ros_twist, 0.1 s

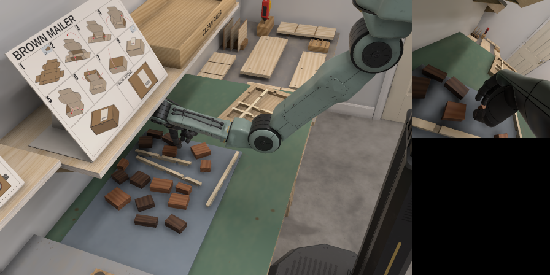R 660 -50 69, 0 -1 -100, -19 -98 1, 20, tips 19 37 149, 31 75 150, 8 76 150, -13 48 80. Base. Camera 122 996 1050, 30 -71 -64, -93 -36 -3

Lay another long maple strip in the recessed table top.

twist: {linear: {x: 0.091, y: 0.200, z: 0.003}, angular: {x: 0.00, y: 0.00, z: 0.00}}
gripper: {position: 0.020}
thumb: {thumb_x: 0.000, thumb_y: 0.000, thumb_z: 0.000}
index: {index_x: 0.000, index_y: 0.000, index_z: 0.000}
middle: {middle_x: 0.000, middle_y: 0.000, middle_z: 0.000}
ring: {ring_x: 0.000, ring_y: 0.000, ring_z: 0.000}
cmd_vel: {linear: {x: 0.000, y: 0.000}, angular: {z: 0.00}}
